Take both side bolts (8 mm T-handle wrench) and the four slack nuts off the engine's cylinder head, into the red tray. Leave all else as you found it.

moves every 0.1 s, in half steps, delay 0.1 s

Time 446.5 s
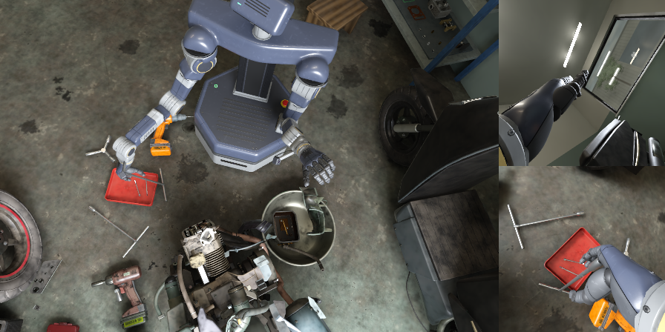C567 R410862377548588493412547490061t515510624i521586626m504584625r488583621l472578609e450817450 L591747336559511420526591532000t564404580i523420605m505416611r487422606l468431591e580825434

Rt500504500i500496500m500495500r500495500l500495500
Rt500504500i500495500m500495500r500495500l500495500
Rt500504500i500495500m500495500r500495500l500495500
Rt500504500i500495500m500495500r500495500l500495500
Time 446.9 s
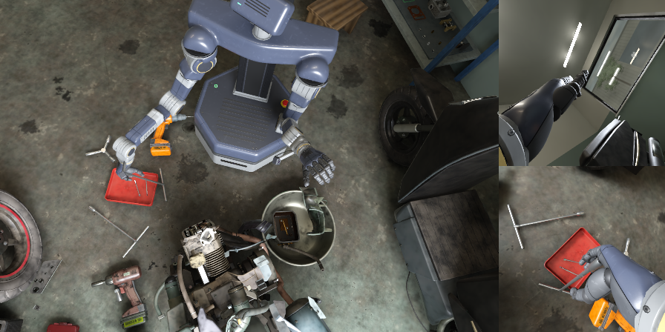C567 R410862377548588493412547490050t515514624i521581626m504578625r487577621l472571609e450817450 L591747336559511420526591532000t564404580i523420605m505416611r487422606l468431591e580825434

Rt500504500i500495500m500495500r500495500l501495500
Rt500505500i500495500m500495500r500495500l501494500
Rt500505500i500494500m500495500r500495500l500495500
Rt500505500i500494500m500495500r500495500l500495500
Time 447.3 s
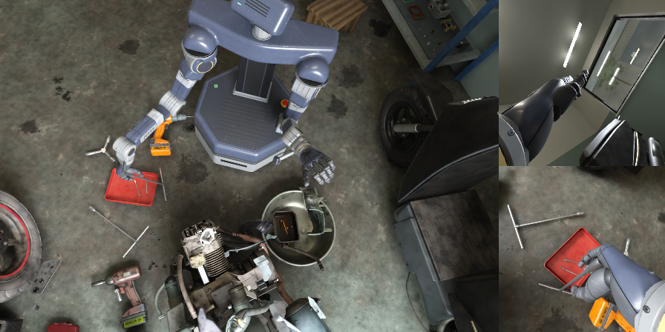C567 R410862377548588493412547490038t515519624i521574626m504571625r487570621l473565609e450817450 L591747336559511420526591532000t564404580i523420605m505416611r487422606l468431591e580825434

Rt500505500i500494500m500495500r500495500l500495500
Rt500505500i500494500m500495500r500495500l500495500
Rt500505500i500494500m500495500r500495500l500495500
Rt500505500i500494500m500495500r500495500l500495500
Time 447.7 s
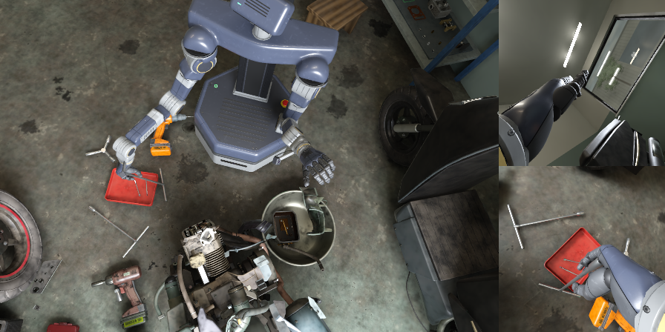C567 R410862377548588493412547490025t515526625i521566626m504565625r487564622l472558609e450817450 L591747336559511420526591532000t564404580i523420605m505416611r487422606l468431591e580825434

Rt500505500i500494500m500495500r500495500
Rt500505500i500494500m500495500r500495500
Rt500506500i500494500m500495500r500495500
Rt500506500i500493500m500495500r500495500
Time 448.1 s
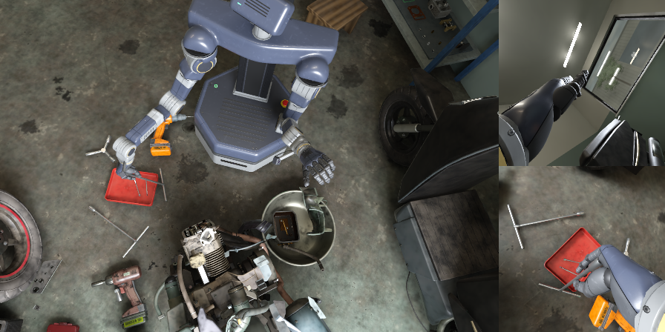C567 R410862377548588493412547490012t515532625i521559626m504558625r487558622l472553609e450817450 L591747336559511420526591532000t564404580i523420605m505416611r487422606l468431591e580825434

Rt500506500i500493500m500495500r500495500
Rt500506500i500496499m500495500
Rt501511496i500492497m500497498r500495500l500496500
Rt504531485i499483492m501493496
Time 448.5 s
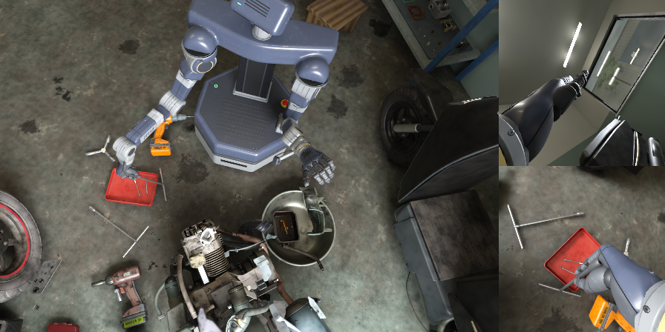C567 R410862377548588493412547490002t515536625i521553626m504553626r487552622l472553609e450817450 L591747336559511420526591532000t564404580i523420605m505416611r487422606l468431591e580825434

Rt507547469i498476486m501489493
Rt509550464i499474484m501488492
Rt505541472i501474484m501485491r500499500
Rt505529482i499474487m501493497
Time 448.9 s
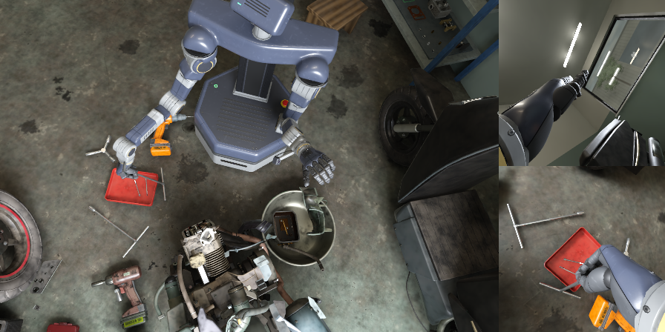C567 R410863377548588494412547490000t516549620i520553626m504548622r487548622l472549609e450817450 L591747336559511420526591532000t564404580i523420605m505416611r487422606l468431591e580825434

Rt504522488i498478490m501497499
Rt503516492i498481492m500499500
Rt503519490i498479491m500498499
Rt503524486i497477489m500496498
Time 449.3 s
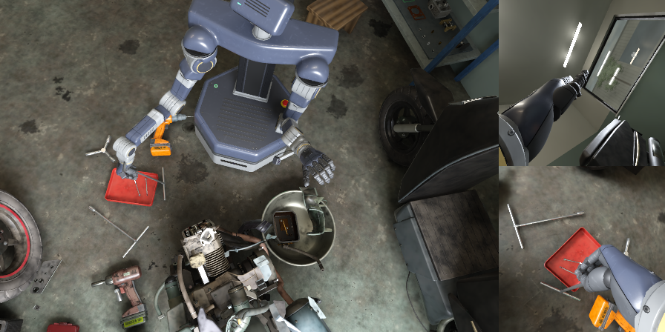C567 R410862377548588494412547490000t516548621i523553626m505547622r487547622l472549609e450817450 L591747336559511420526591532000t564404580i523420605m505416611r487422606l468431591e580825434

Rt504529482i496474487m500495497
Rt506533478i497471485m500494496
Rt507536474i496469483m501493496
Rt507534475
Rt505528480i497474487m500494497
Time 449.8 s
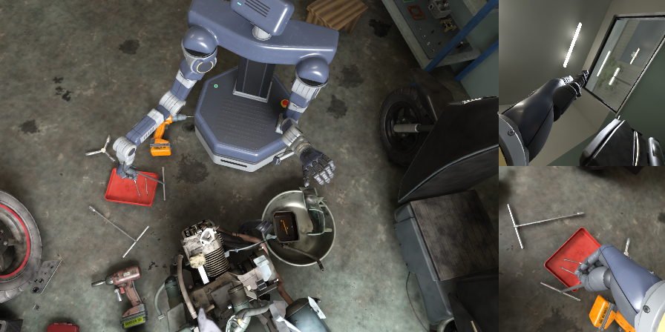C567 R410862377548588494412547490000t515550620i522553626m504546622r487547622l472549609e450817450 L591747336559511420526591532000t564404580i523420605m505416611r487422606l468431591e580825434

Rt502521485i497479490m498497498r501499498l500504500
Rt501513491i498483493m499499500r501496498l500502500
Rt501505496i500488496m500501502r500498499l500499500
Rt499497500i498496499m500503503r500503500l500501500
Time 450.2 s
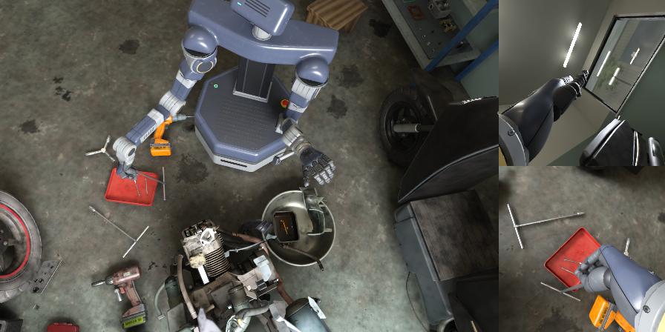C567 R410862377548588494412547490000t515550619i524552626m504546622r488546621l472551609e450817450 L591747336559511420526591532000t564404580i523420605m505416611r487422606l468431591e580825434

Rt498489503i497504501m500504502r500505501
hold
Rt498491502r500501500l500497500
Ri500501500m499504502
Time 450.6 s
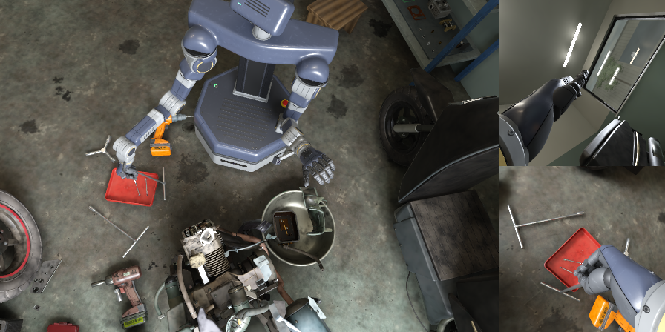C567 R410862377548588494412547490000t514548618i523550626m504547623r488550621l472552609e450817450 L591747336559511420526591532000t564404580i523420605m505416611r487422606l468431591e580825434

R502498500 B500500499
R502498496t498491502i501502501r500501500l501499500 B500500498
R505498494500498500500t497491502 B501500497
R505498494t497491502i501503501 B501501495
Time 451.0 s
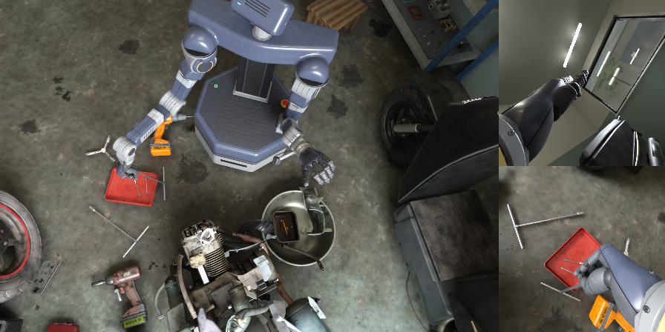C567 R410862377548588493412547490000t514547618i523549625m504547623r488550621l472549609e450817450 L591747335559511420526591532000t564404580i523420605m505416611r487422606l468431591e580825434

R507498493500498500500i501504501l500504500 L502500500 B501501494
R509498491500496500500i501501500l500502500 B501501493
R509498489t501513495i499493497m501497498r500498499l500503500 B501501492
R511498487500496502500t505532484i497483492m501491495r501496498 B502501491
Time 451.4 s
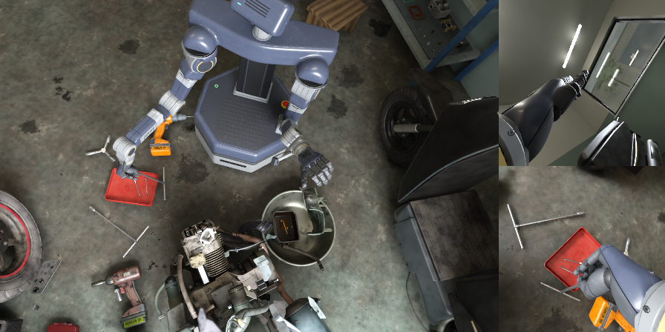C567 R410862377548588494412547490000t512539620i524550626m503551625r488551621l473551609e450817450 L589747334558511419526591531000t564404580i523420605m505416611r487422606l468431591e580825432

R512498485500496502500t508541472i497479487m501487492r501494497 B502501490
R514500483500496500500t507533478i500483490m502488493r501496498 B502502489
R514498483500494500500t509528482i503487493 B502502487
R516498482500494500500t508523487i502492496m495486493r500499500 B502502486
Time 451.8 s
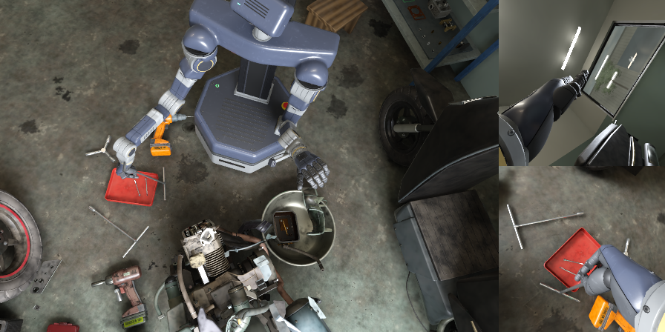C567 R410863377547588494412547490000t510551616i519540621m510555627r488547619l473552609e449816450 L585747331555511417527591531000t564404580i523420605m505416611r487422606l468431591e579825430

R516498480500494500500t507517492i501494497m495488494r500501501 B502502485
R518498480500494500500t507511497i502497499m497490495 B503502485
R519498478500494500500 B503502484
R519498476500494500500t508512496i501495498 B503502483
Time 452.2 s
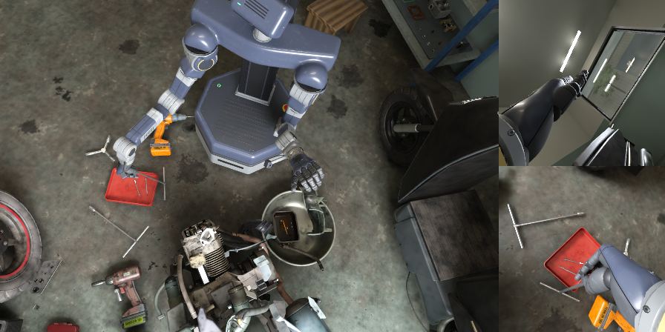C567 R410862377547588494412547490000t509551618i519542622m504555627r488548620l473552609e449816451 L580747328551511415529591529000t564404580i523420605m505416611r487422606l468431591e578825427

R521498474500494500500 B503502482
R523498474498492500500t507512495i499496498 B503502481
R523498474498492500500t507513495i498496497m501488494 B504502480
R523498472500492500500 B504503479
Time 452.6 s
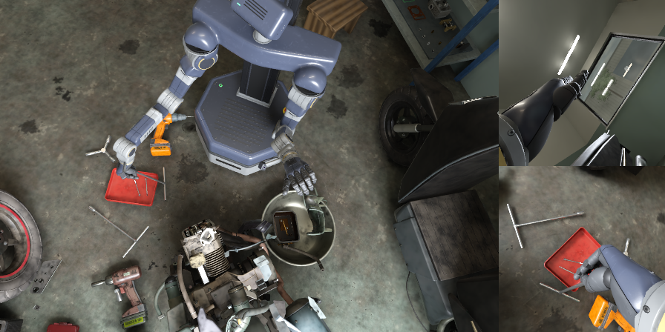C567 R410862377548588494412547490000t510551619i522542622m503556628r488549621l473552609e448815451 L573747325547511412530591528000t564404580i523420605m505416611r487422606l468431591e576825424

R523500470500492500500i498497498 B504503479
R526498469500492500500i499496498 B503503478
R526498469500492500500 B503503478
R525498471500490500500e491492487 B504503477
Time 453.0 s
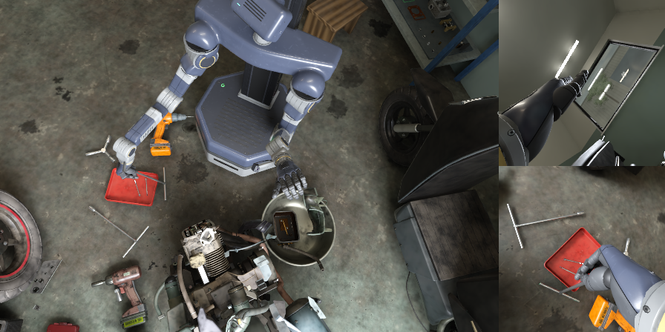C567 R410862377548588494412547490000t509552619i520542622m503557628r488549621l473552609e447814452 L564747321541511409532591526000t564404580i523420605m505416611r487422606l468431591e574825419

R526498469500490500500 B504503477
R526498469500492500500 B504503476
R528498467498490500500 B504503476
R528498467498490500500 B505503476
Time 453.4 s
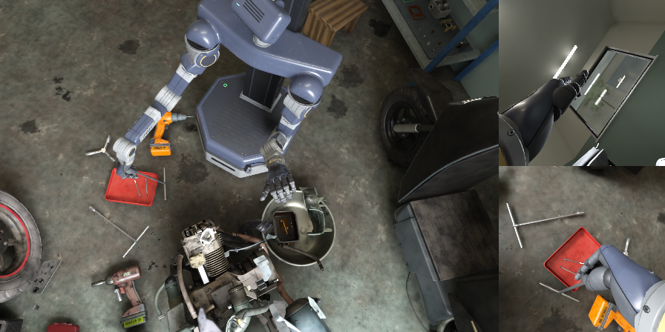C567 R410862377548588494412547490000t509552619i519542622m503557628r488549621l473552609e446812453 L554747317534511407534591523000t564404580i523420605m505416611r487422606l468431591e571825415

R528498467500490500500 B505503476
R528498465500490500500 B504503475
R528498467500490500500 B504503475
R528498467500492502500 B504503475
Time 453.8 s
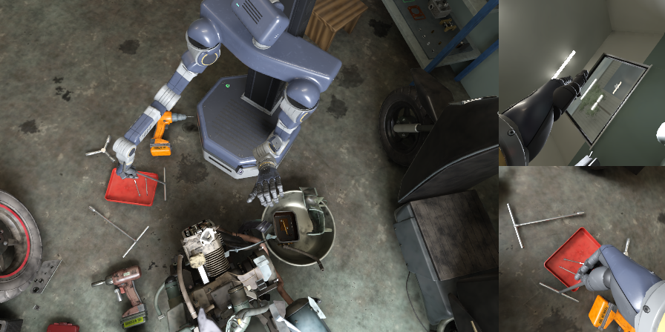C567 R410863377548588494412547490000t509552619i519542622m503557628r488549621l473552609e445811453 L544747314527511404535591521000t564404580i523420605m505416611r487422606l468431591e568825410

R528498467500492502500 B504503475
R528498467500490500500 B504503475
R528498467498490500500 B504503476
R526498467498490500500 B504503476
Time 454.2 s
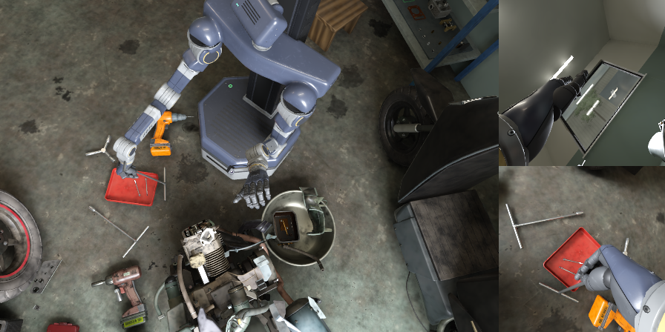C567 R410862377547588494412547491000t509552619i519542622m503557628r488549621l473552609e445810454 L533747312520511403537591518000t564404580i523420605m505416611r487422606l468431591e564825406

R528498467500490500500 B504503476
R528498467500490500500 B504503476
R526498469500492500500 B504503477
R526498469500492500500e494490481 B504503477
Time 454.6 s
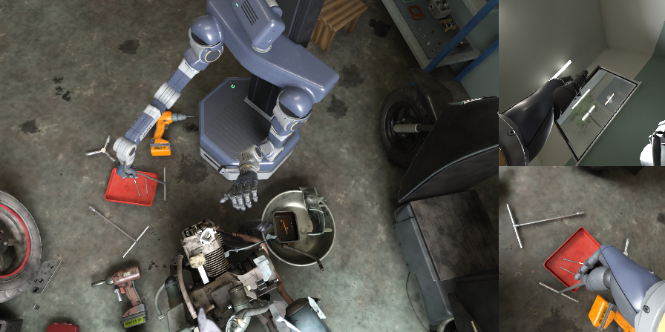C567 R410862377547588494412547490000t509552619i519542622m503557628r488549621l473552609e445809454 L522747311513511401538591515000t564404580i523420605m505416611r487422606l468431591e560825402

R526498469500490500500 B504503477
R523498470500492500500 B504503478
R523498470500492500500 B504503479
R523498472498492500500 B504502480
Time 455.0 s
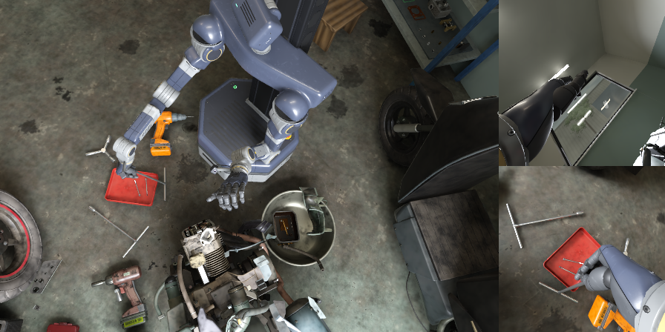C567 R410862377547588494412547490000t509552619i519542622m503557628r488549621l473552609e444807454 L512747310506511401539591513000t564404580i523420605m505416611r487422606l468431591e556825399

R523498472498492500500 B504502480
R521498474500492500500 B503502480
R521498476500492500500 B503503481
R521498476500494500500 B503503483
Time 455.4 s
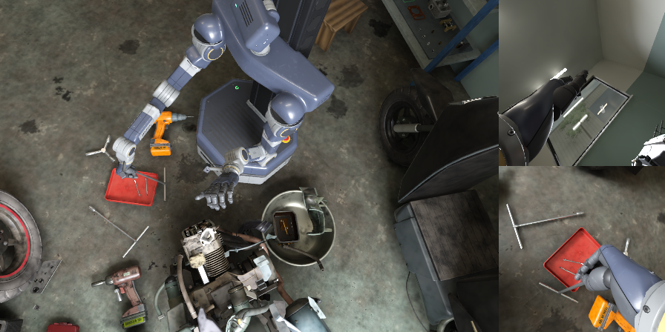C567 R410862378548588494412547490000t509552619i519542622m503557628r488549621l473552609e445805454 L503747310500511401540591510000t564404580i523420605m505416611r487422606l468431591e553825396

R519498476500494500500 B503502484
R519498478500494500500 B503502484
R516498482500494500500 B502502485
R516498482500494500500 B502502486
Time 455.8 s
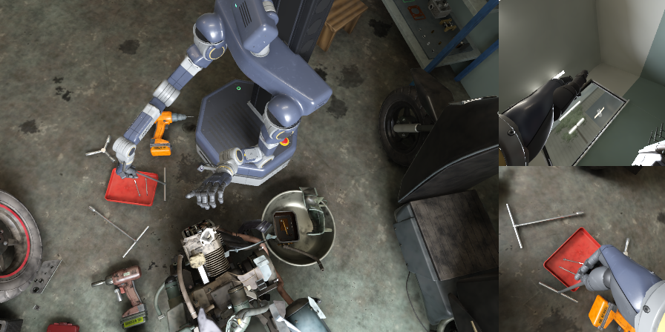C567 R410862377548588494412547491000t509552619i519542622m503557628r488549621l473552609e445804454 L496747311495511401540591508000t564404580i523420605m505416611r487422606l468431591e550825394

R514498483 B502501487
R512500483500496500500 B502501488
R512500485498496500500t508513494i500495498 B502501489
R511498487498496502500 B502501490
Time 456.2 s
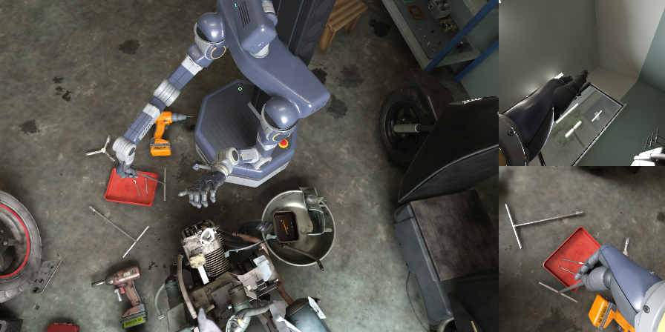C567 R410863378548588494412547491000t509552619i519542622m503557628r488549621l473552609e445803454 L490747312491511401540591506000t564404580i523420605m505416611r487422606l468431591e547825392

R511498489500496500500t508512494 B502501492
R509498491500496500500 B501501493
R507498493 B501501494
R505498494500498500500 B501501495
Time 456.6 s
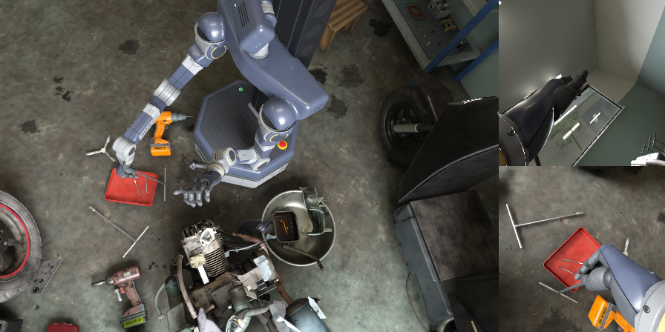C567 R410862378548588494412547490000t509552619i519542622m503557628r488549621l473552609e446803454 L486747312488511401541591505000t564404580i523420605m505416611r487422606l468431591e545825391

R505498494 B501501496
hold
R502498498 B500500499
hold
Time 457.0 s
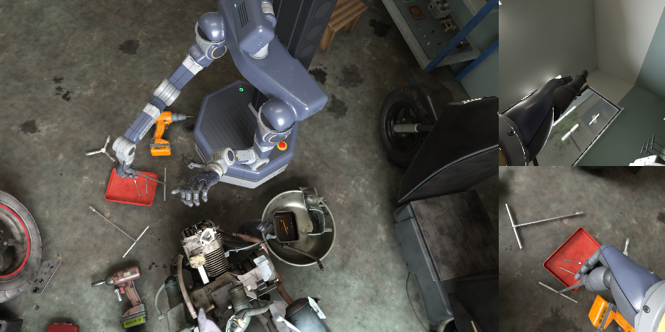C567 R410862378548588494412547491000t509552619i519542622m503557628r488549621l473552609e446803454 L484747312487511402541591505000t564404580i523420605m505416611r487422606l468431591e545825391

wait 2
Lt502503501i500499502
Lt512522514i499494511m500497503r500498502l500500501
Lt506553533i499485518m500494507r500492508l501495507
Lt478579541i498482515m499483512r500482513l503483514
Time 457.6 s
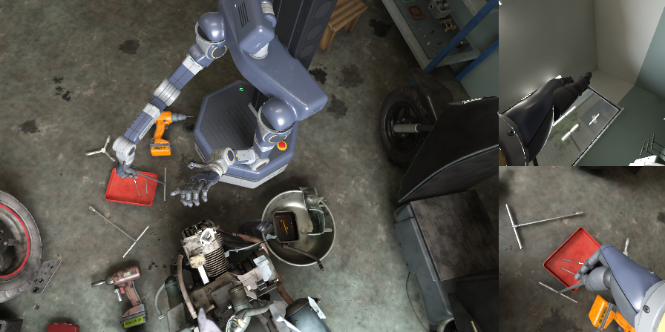C567 R410862378548588494412547491000t509552619i519542622m503557628r488549621l473552609e446803454 L484747312487511402541591505000t572417589i522415614m505414613r487420608l468431592e544825391

Lt446579529i499487507m499483510r501480512l503469509
Lt448555511m499490505r501484506l502471501
Ri501495498 Lt469529498i500495499m500495501l501485498
Rt507512494 Lt487512497m500498501r500495501
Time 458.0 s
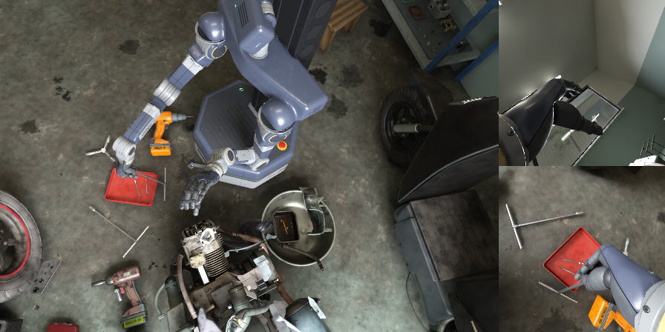C567 R410862378548588494412547491000t509552619i520542622m503557628r488549621l473552609e446803454 L484747312487511402541591505093t523505625i521397625m504396625r488397621l471396602e545825391

Ll501500500
Ri499497499
Ri498498499
L498500502
Rt507513495i497497498 L494500501502502498500
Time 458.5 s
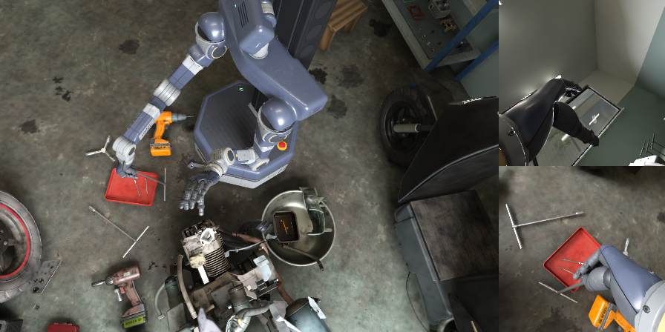C567 R410862378548588494412547491000t510552619i522541622m503557628r488549621l473552609e446803454 L484747312487511402541591505096t515512623i521394624m504394626r488393622l472396602e545825391

Ri498496497 L488500501502504496500
Rt508512495 L486500502503504494500e491500489
Rt507505498i500500499m501489495r499500500 L479502504503506492500e492498485
Rt508513493i500497498m501486493r500499500 L475504505503506490500e488498485
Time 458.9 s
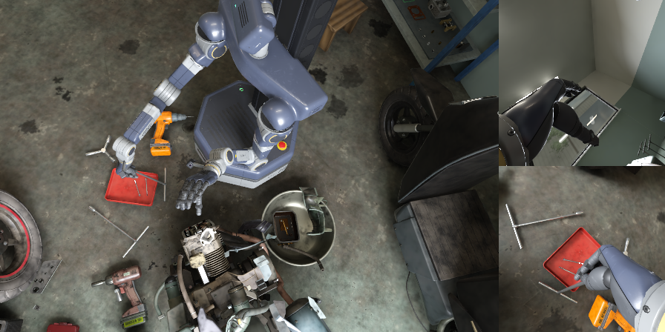C567 R410862378548588494412547491000t510552620i520541621m503557628r488549621l473552609e446803454 L482748313485513402543590505096t515512623i521394624m504394626r488393622l472396602e543825390

L469502509503508488500e486498480
Rt508513494 L465502510502510486500e486496476
L460502512500514482500e487496472
L456504517498516480500e487496468
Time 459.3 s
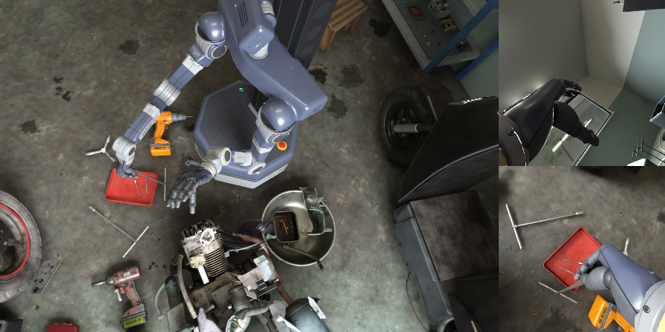C567 R410862378548588494412547491000t511553620i521540621m502557628r488549621l473552609e446803454 L475749314480517403551586504096t515512623i521394624m504394626r488393622l472396602e540824385

L451504521495516475500e490494465
L449508525493518471500e494492459
L449512529490522467500e499492456
L448520533486524464500e503492454
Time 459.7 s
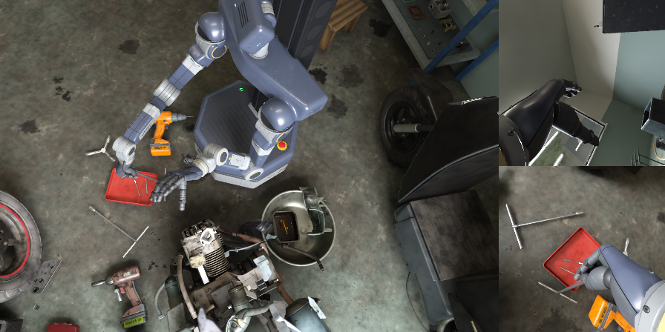C567 R410862378548588494412547491000t511553620i521540621m502557628r488549621l473552609e446803454 L464750318472518406567574495096t515512623i521394624m504394626r488393622l472396602e538823378

L450526537482524460500e507490451
L452536537479526455500e514486449
L457548540477528453500e522484448
L463560540477528451500e528484449
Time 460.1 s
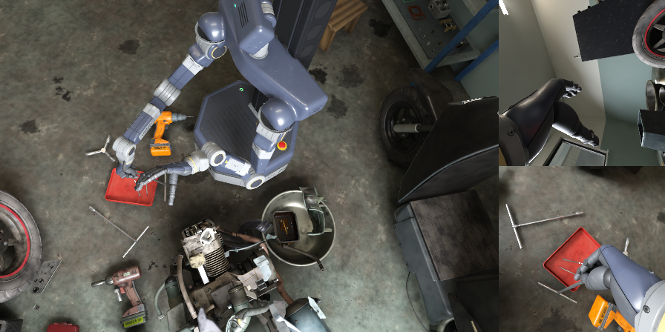C567 R410862378548588494412547491000t511553620i521540621m502557628r488549621l473552609e446803454 L452756326460516410583549473096t515512623i521394624m504394626r488393622l472396602e540821367

L472572539475528449500e532482451
Rr500499499 L482584536476530447500e537482454
L494592536478532447500e541482456
L504598533479532449500e545480461
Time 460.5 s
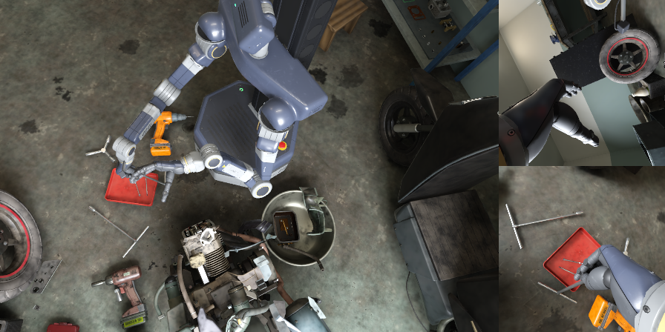C567 R410862378548588494412547491000t511553620i521540621m502557628r488549621l473552609e446803454 L445772334448518416586508449096t515512623i521394624m504394626r488393622l472396602e547817357

L515604530481532450500e548478465
L525604529485532450500e547478471
L535600528489530455500e545478475
L541596527492528459500
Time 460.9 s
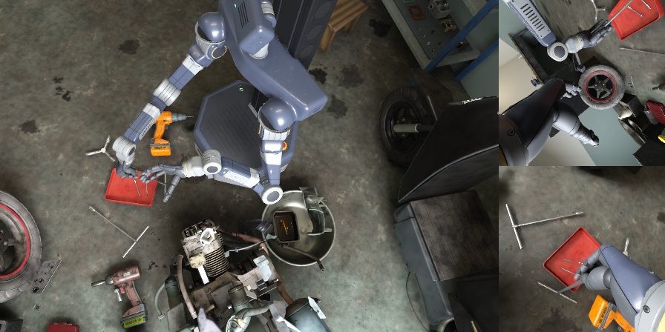C567 R410862378548588494412547491000t511553620i521540621m502557628r488549620l473552609e446803454 L448795342438528427566470432096t515512623i521394624m504394626r488393622l472396602e557813350

L546588525496528461500
L546578523500526466500
L544568521501522470500
L542556521503518476500
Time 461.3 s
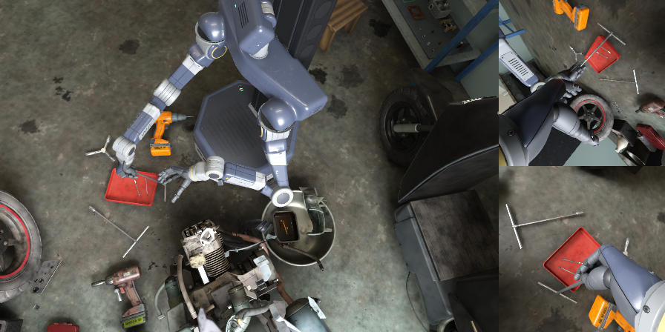C567 R410862378548588494412547491000t511553620i521540621m502557628r488549620l473552609e446803454 L457815347434544439539451422096t515512623i521394624m504394626r488393622l472396602e567809347

L536542518502514480500
L527530513502510486500
L519520508501508490500
L510510505e506500505
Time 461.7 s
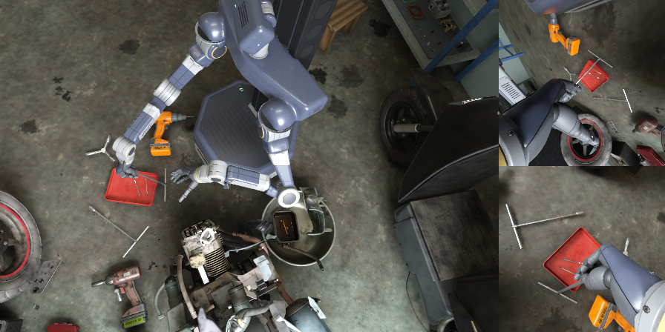C567 R410862378548588494412547491000t511553620i521540621m502557628r488549620l473552609e446803454 L465826352434554447523448418096t515512623i521394624m504394626r488393622l472396602e572806346

Le499504506
L500500500
hold
hold
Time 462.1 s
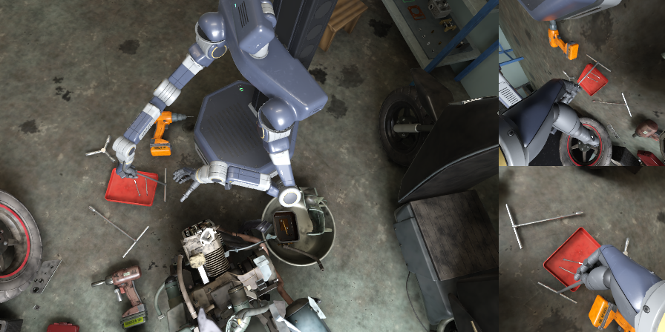C567 R410862378548588494412547491000t511553620i521540621m502557628r488548620l473552609e446803454 L466828352435556449520447417096t515512623i521394624m504394626r488393622l472396602e573806346

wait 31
Rt507514493i499497499
Rt507515492i499496498m503486493
hold
Rt506514493
Rt506512494i498499500
hold
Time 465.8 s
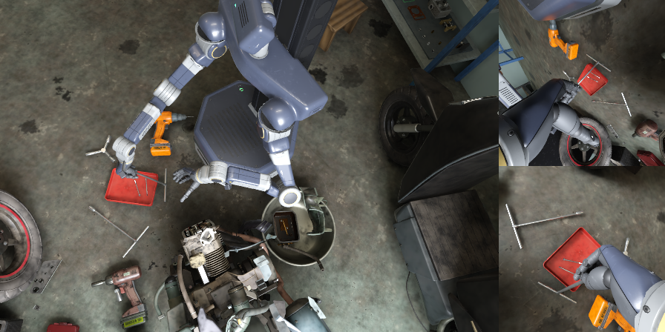C567 R410862378548588494412547491000t512554620i522540621m503557628r488548620l473552609e446803454 L466828352435556449520447417096t515512623i521394624m504394626r488393622l472396602e573806346

Ri498497499
Rt506510495i499496498m502487494
Rt506509496
Rt507510495
Rt507513493i500495497m501486493
Rt507515492i500494497
Rt507517492i499494497m500485493
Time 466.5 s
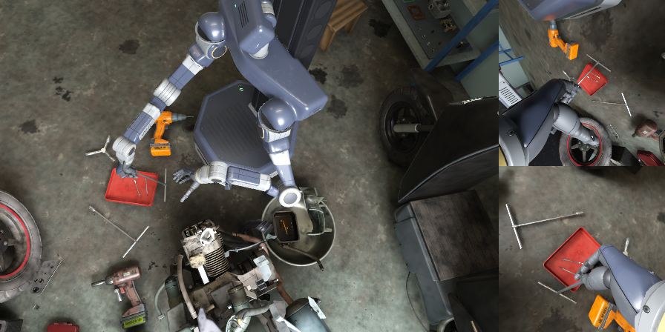C567 R410862378548588494412547491000t511552620i520541622m504557628r488548620l473552609e446803454 L466828352435556449520447417096t515512623i521394624m504394626r488393622l472396602e573806346

Rt506513494i499498499m500486493
Rt504501500i498504502m501490495r500501501
Rt504507497i498501500m502488494
Rt505509496i498497498r500499500
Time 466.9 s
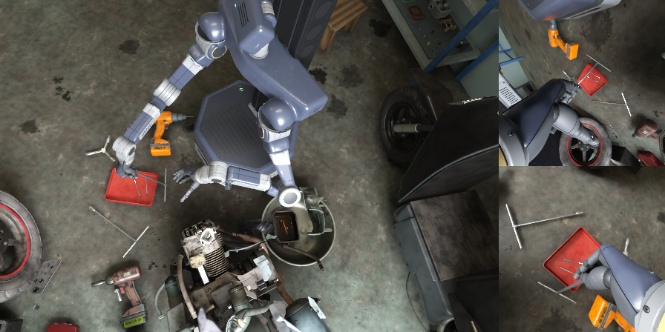C567 R410862378548588494412547491000t512553620i522543623m503556628r488549621l473552609e446803454 L466828352435556449520447417096t515512623i521394624m504394626r488393622l472396602e573806346

Rt506511495i499496498 Lt500495501i500503501m500501499r500502500l500501501
Rt507513494i500495498m501487494 L493510509504500502500t500486502i500516502m500510500r500510500l501507504
Rt507514493 L482528518507500507500t500485501i500517502m500512500r500511499l501509505
Rt506510495i499497498m502488494 L468550531511498511500t500488500i500513500m500512500r500510499l500508504
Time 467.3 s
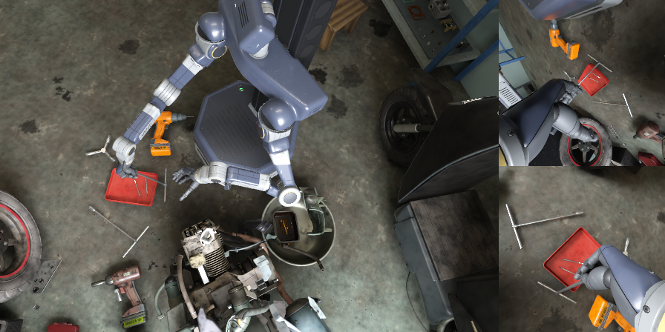C567 R410862378548588494412547491000t511553620i521542622m502556628r488548621l473552609e446803454 L465829353434556450521449416085t515502625i521405626m504400625r488400622l472400605e573807347

Rt505507497i499499499m502489495r500501500 L457570542512498515500t500491500i500503500m500512500r500511500l500510504
Rt505509496i499498499r500500499 L450578549514498518500t500495500i500504500m500505500r500506500l500509503
Rt506513494i499496498m502487494 L448580549516498518500m500505500r500505500l500504501e487528543
Rt506511495i499496498m502488494 L448580549516500518500t500494500m500501500r500504500l500502500e482526536
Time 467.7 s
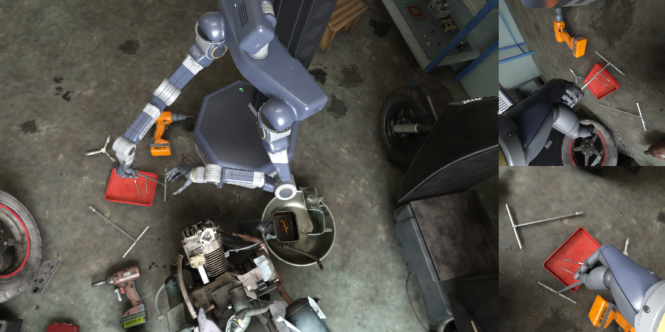C567 R410862378548588494412547491000t511552620i521542622m503556628r488549620l473552609e446803454 L455845362429553454527460412063t515491625i521414626m504412625r488411621l472412609e572813355

Ri500497498 L450580549516500520500t500501500i500499500r500501500e477520528
Rt507512494i500496498 L450580551518500520500t500494500i500504500m500503500r500502500e468516515
Rt507513493 L450580551516500518500t500502500i500499500m500501500r500501500e454508495
Rm501487493 L457572542512498515500i500501500m500501500
